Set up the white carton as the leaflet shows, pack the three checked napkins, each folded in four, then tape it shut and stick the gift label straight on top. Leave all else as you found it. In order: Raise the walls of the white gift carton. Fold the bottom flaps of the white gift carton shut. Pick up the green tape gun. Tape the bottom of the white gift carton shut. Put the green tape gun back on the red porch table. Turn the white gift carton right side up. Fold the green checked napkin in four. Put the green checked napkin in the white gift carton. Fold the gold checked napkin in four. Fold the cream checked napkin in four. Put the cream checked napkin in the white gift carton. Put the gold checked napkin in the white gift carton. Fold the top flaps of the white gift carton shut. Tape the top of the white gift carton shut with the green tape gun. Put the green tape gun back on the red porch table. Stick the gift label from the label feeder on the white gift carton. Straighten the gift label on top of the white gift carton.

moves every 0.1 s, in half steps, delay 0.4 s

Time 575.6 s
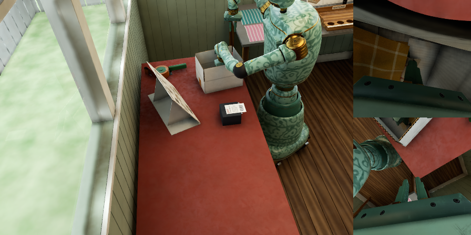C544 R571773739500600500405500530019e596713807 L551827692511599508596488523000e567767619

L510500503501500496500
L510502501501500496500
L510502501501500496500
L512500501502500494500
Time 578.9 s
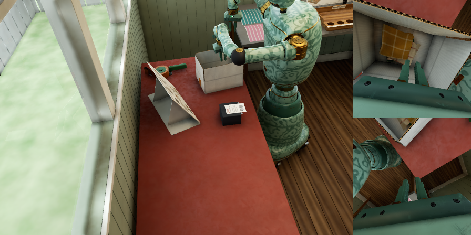C544 R571773739500600500405500530019e596714807 L548792686505600501597495522014e563741615

R503500497500502500500 L474460489499514504500
R504500485500510500500 L472476490501522504500
R508502471500518500500 L469492491501530502503
R510504463500522500500 L467498491500534500500
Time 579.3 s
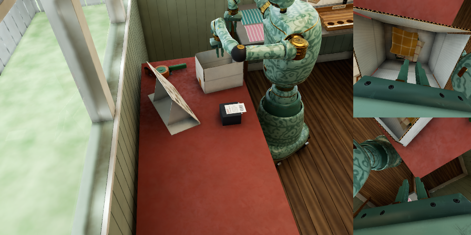C544 R571773739500600500405500530019e596714807 L542782683502600500599498513018e563735615

R510502463500522500500 L469498493500536500500
R510502465500522500500 L469498493499534502500
R510502463500522500500 L469498493499534502500
R510502463500522500500 L467498493499536502500
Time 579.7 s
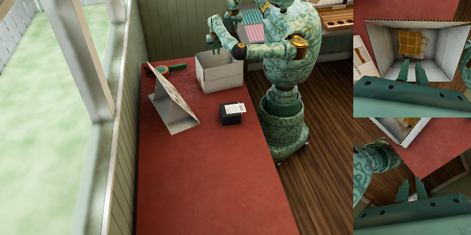C544 R572773736500600500407500537019e594711805 L535777681500600500600500497021e563734615

R510502463498522499500 L467498493501536502500
R510502465498522499500 L469498493501534502500
R510502465500522500500 L469496493499534502500
R510502463500522500500 L469496493499534502500
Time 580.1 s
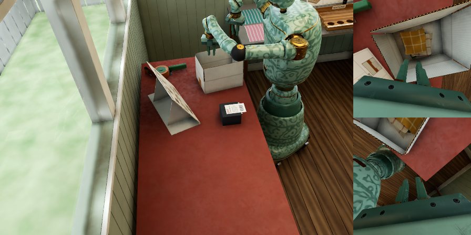C544 R574774728500600500415500552019e589704797 L528776680500600499595500470021e563737618

R510504463498522499500 L469498493502534501500e502518521
R508506463498524499500 L471502492500534500500
R506506464500526500500 L475506493499532502500
R507506462500528500500 L476506495499530502500
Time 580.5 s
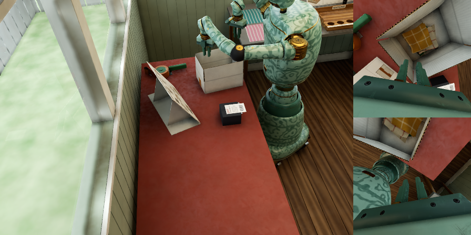C544 R576774720500600501425499566019e584698789 L520776678500600500583500445021e563739622

R505508462498526499500 L476504495501530502500
R504508464498526499500 L476504495501532502500
R505508462498528501500 L476504495499532502500
R507508462498528501500 L476504495499530502500
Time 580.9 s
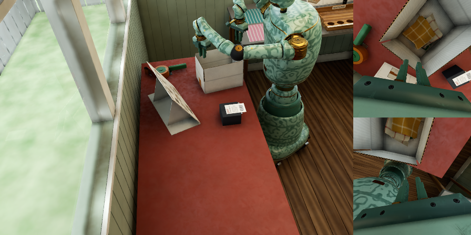C544 R577776712500600501439499579019e580693778 L514777676500600500566500425021e563742627

R507508462500526500500 L476504495501530502500
R505508462500526500500 L474504495501532502500
R504510464498524499500 L477506493499530502500
R502518478498514499500 L488516499499516502500
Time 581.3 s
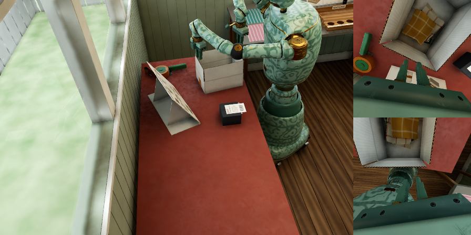C544 R578778703500600500457500590019e578689767 L508778675500600500546500411021e563743632

R498528491 L498528501499504502500
R497532495 L502534501
R497532495 L502534501
R497534495 L504534501
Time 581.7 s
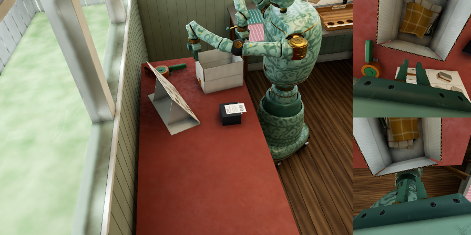C544 R579780695500600501476499597019e577686756 L503780674501600500524500403021e564740638

R497532495 L504532501
R499518498 L502520499
hold
hold
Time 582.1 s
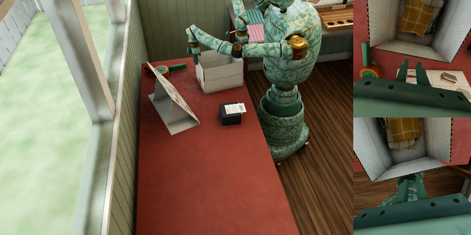C544 R578787693500600500478500597019e573689751 L503787674500600500522500402021e564745637

hold
hold
R499500498 L505500504
R496498499 L511498505
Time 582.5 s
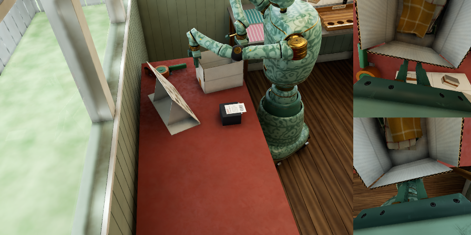C544 R578791692500600500478500597019e571691749 L503791674500600500522500402021e564749636

R494498498499502502500 L512498503
R492498498 L512498503
R492500498 L512500501
R490502497 L512502501
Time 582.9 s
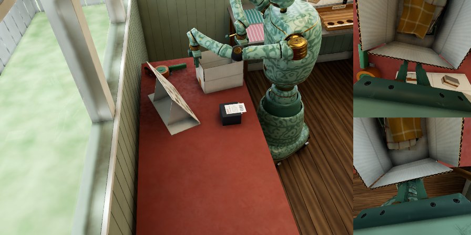C544 R578791692500600500477500597019e571691749 L504791674500600500522500402021e564749636

R490502497 L513502504
R502500501500500500500 L500498500500500500500
L499500502501502498500
R500498500
